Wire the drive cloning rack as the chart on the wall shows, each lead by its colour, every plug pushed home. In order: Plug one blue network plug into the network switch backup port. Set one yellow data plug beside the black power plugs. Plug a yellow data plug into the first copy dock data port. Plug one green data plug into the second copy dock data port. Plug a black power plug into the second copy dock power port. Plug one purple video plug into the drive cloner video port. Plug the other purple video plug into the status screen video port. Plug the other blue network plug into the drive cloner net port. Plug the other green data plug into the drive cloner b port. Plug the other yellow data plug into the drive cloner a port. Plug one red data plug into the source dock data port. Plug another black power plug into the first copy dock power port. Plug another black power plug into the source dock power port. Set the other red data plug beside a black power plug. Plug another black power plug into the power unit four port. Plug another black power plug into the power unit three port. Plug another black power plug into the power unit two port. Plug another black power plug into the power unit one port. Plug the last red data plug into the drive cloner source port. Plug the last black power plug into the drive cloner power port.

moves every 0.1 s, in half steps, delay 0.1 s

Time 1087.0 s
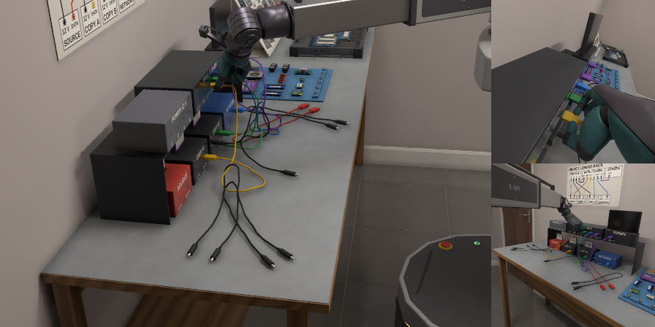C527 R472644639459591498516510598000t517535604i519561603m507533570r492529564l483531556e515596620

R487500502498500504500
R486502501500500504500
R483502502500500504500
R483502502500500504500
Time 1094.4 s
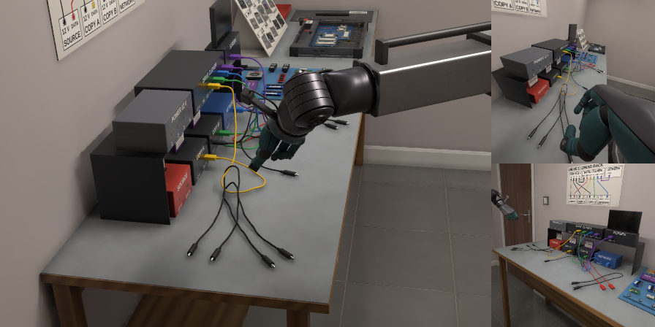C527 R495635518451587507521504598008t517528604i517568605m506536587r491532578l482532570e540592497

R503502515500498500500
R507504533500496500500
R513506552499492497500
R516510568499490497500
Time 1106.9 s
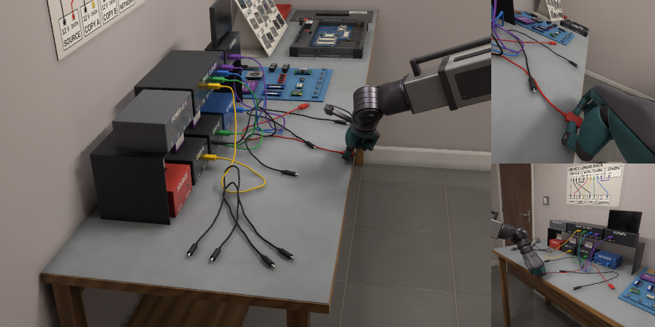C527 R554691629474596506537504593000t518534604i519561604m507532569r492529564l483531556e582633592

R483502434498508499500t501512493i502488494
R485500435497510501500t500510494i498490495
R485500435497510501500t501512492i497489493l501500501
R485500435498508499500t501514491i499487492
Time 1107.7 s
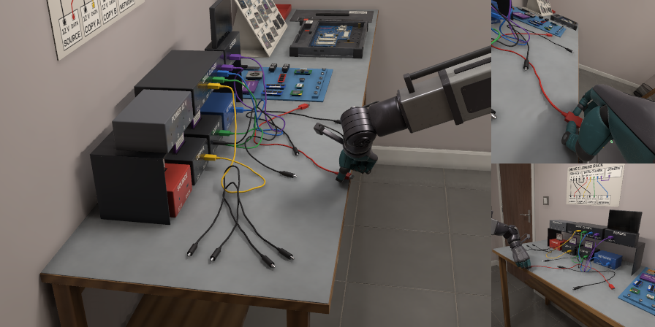C527 R548691602474596510549504587000t518534604i518561604m507532569r492529564l483531556e574634568

R483500434498506499500t501512492i502489494
R483500434498506499500t501514491i503487492
R483502434497506501500t501513492i503488493
R484500437t500509494i501492495
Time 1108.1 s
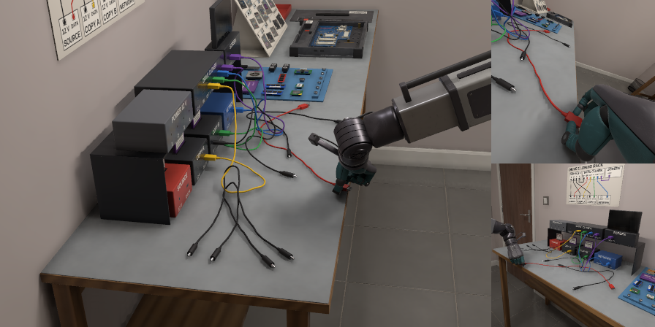C527 R545691586475596511554504584000t519534604i519561605m507532569r492529564l483531556e569634557

R484500437500502500500
R482500436500504500500i499491495l500500501
R482500436498504499500i502491496
R482500436
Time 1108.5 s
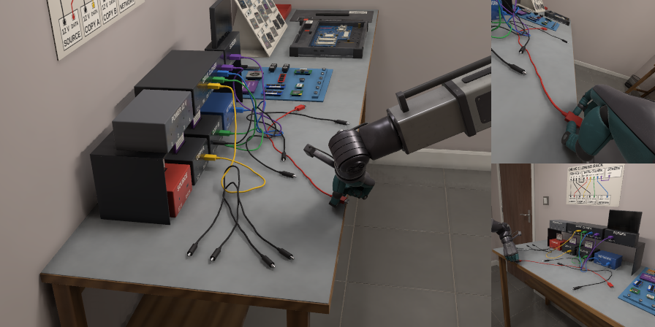C527 R541692572475596512556504582000t519534604i518561604m507532569r492529564l483531556e565634545

R482500436498502499500
R482500436500504500500
R482500436
R482500436497502501500
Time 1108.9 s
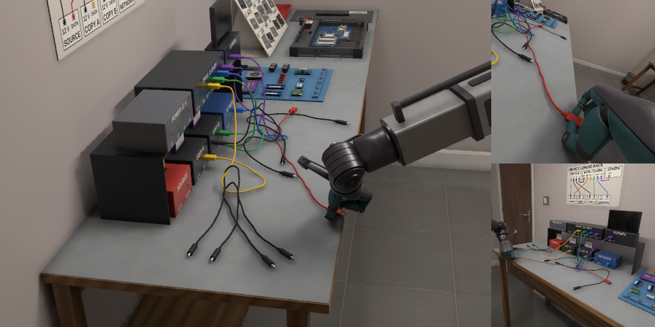C527 R538692558475596513558504581000t519534604i519561605m507532569r492529564l483531556e560634533

R484500437497504501500t500510494i501490494l501500501
R482500436t500509495i501491495
R482500436498502499500
R480502435498502499500
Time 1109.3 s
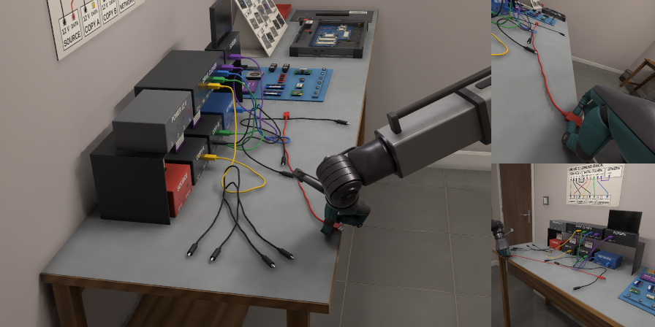C527 R534692544475596513560505580000t519534604i518561604m507532569r492529564l483531556e556635521

R480502435
R479504439
R481504442500500500500
R484504450
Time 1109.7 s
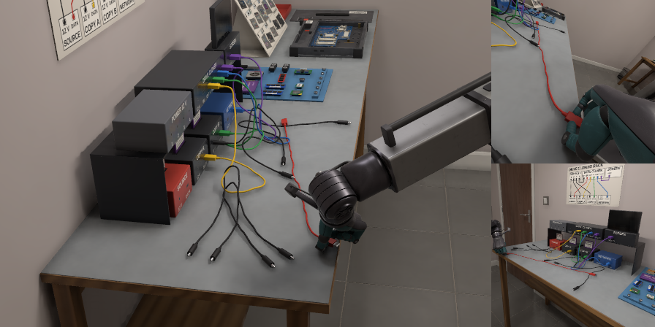C527 R530692530476596513561505579000t519534604i518561604m507532569r492529564l483531556e551635509

R488504464
R491504479t500510494i502490495
Rt500512493i502488494
Rt501514492i503487493
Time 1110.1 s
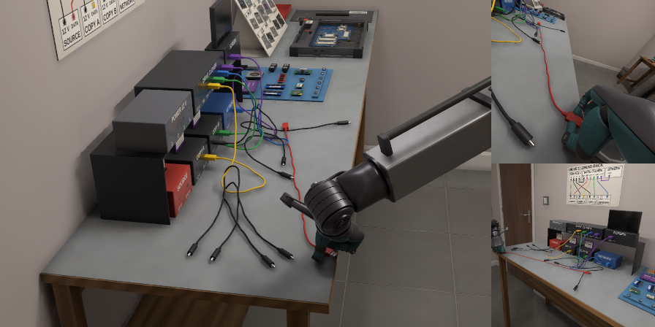C527 R528692523476596513561504579000t518534604i519561604m507532569r492529564l483531556e548636502

Rt501516491i503485492
Rt501518489i503483490
Rt501519487i500482488
Rt502519488
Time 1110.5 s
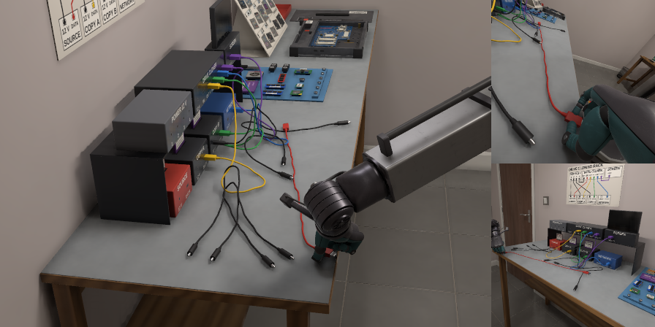C527 R528692523476596513561505579000t518535604i520561604m507532569r492529564l483531556e548636502

hold
Rt501510494i501491495
Rt500499500i501500500r500500501l501500500
Ri500501500r500500499l501500500
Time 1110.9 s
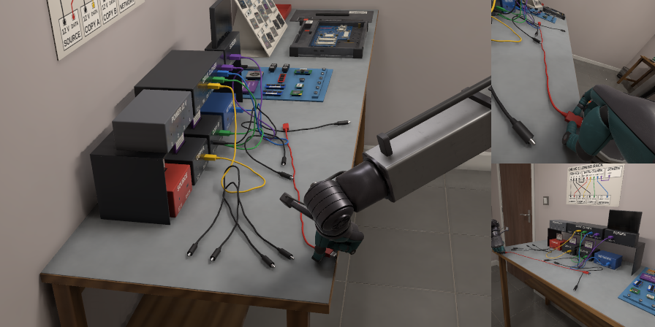C527 R528692523476596513561505579000t518535604i519561604m507532569r492529564l483531556e548636502

Rt500499500r500500499l499500500
Rt500499500i500501501r500500499l499500500
Rt500498500
Rt499494500i499505501m500500501r500500501l501500501
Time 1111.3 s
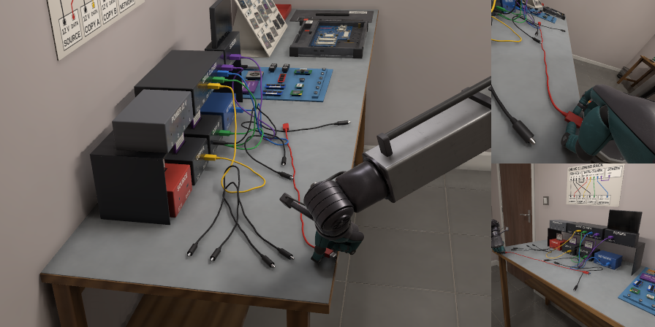C527 R528692523476596513561505579000t518533604i519562603m507532569r492529564l482531556e548636502

Rt499494500i499507502m499501508r499501505l501499505
Rt499494500i498508502m499502513r499500506l501499508
R500502504i498508503m499503513r500499507l500501507
R500496504t500499500m500503509r500501508l500501505
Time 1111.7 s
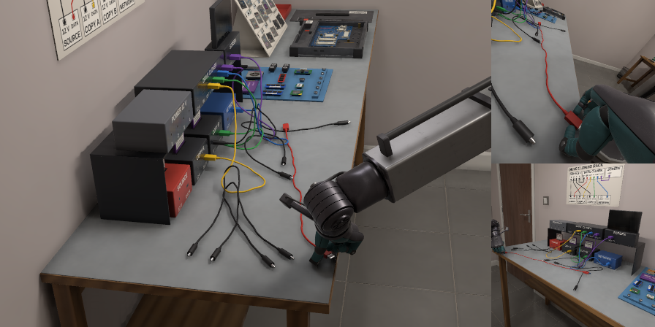C527 R528692523476596513561505579007t517526604i519564603m507533579r492529569l483530561e548636502

R500484504t500502500i498507503l500503506
R497468505i498506502m500501503r499502505l500502507
R490450506t500502500i500499500m500501502
R480438507i501496499l500500502
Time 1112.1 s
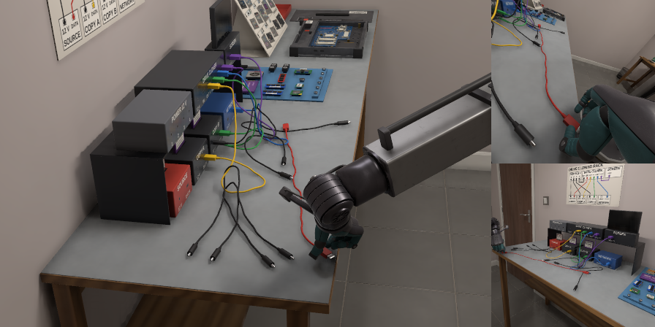C527 R528689523476596513561505579011t518527604i517571606m507536585r492530576l482532567e548633502

R469426511l500500501
R462418511l500500501
R455412512
R452410513501500503500
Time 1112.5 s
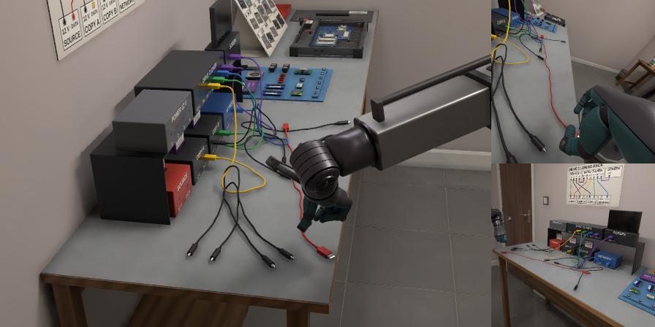C527 R522674525476596513561505579009t518528604i518568605m507536586r491531578l482532569e543620503

R452410513
R452410513
R452412513
R458420511
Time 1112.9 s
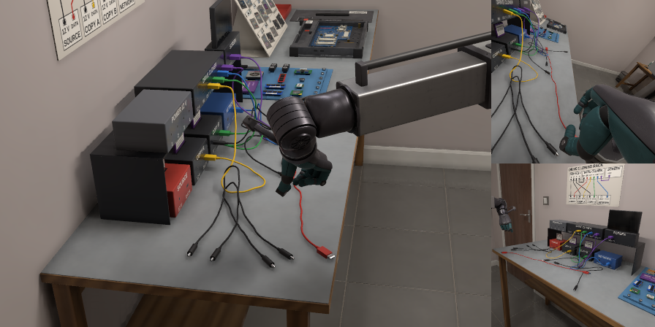C527 R511652527475596513561505579009t518528604i518568605m507536586r491531578l482532570e534604505

R465432511
R470444509
R477456508
R486472506
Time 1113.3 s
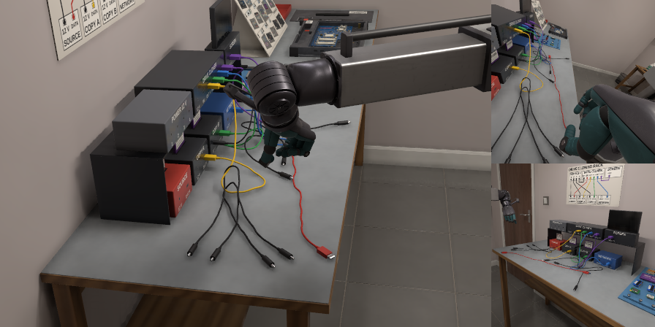C527 R504639528475596513561505579009t518528604i518568605m507536586r491531578l482532570e527591506

hold
R496498503
hold
hold
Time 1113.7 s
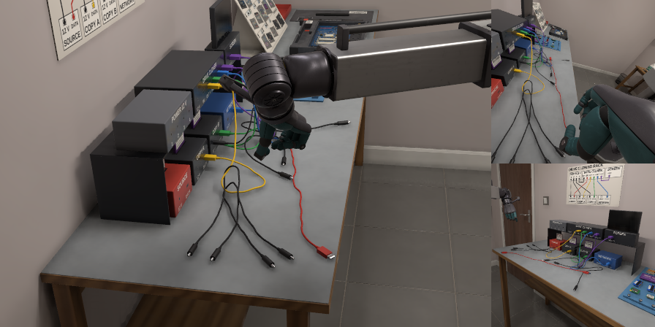C527 R503636529475596513561505579009t518528604i518568605m507536586r491531578l482532570e525588506

B503504500
B510513500
B519523500
B523527500
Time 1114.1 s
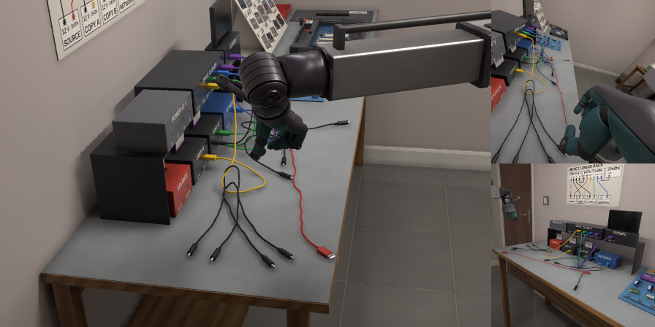C527 R501636528474596513561505579009t518528604i518568605m507536586r491531578l482532570e523588504

B519522500
B510511500
hold
hold
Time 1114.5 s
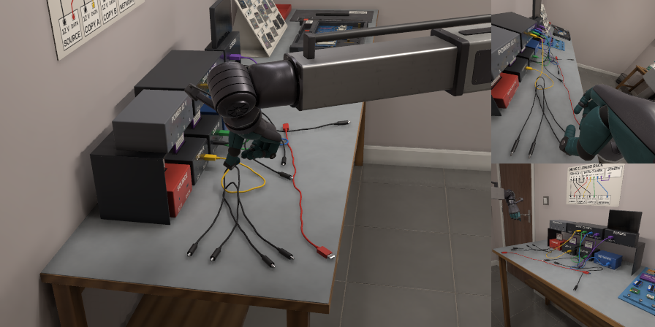C527 R489637522475596513561505579009t518528604i518568605m507536586r491531578l482532570e512588500

hold
hold
hold
hold
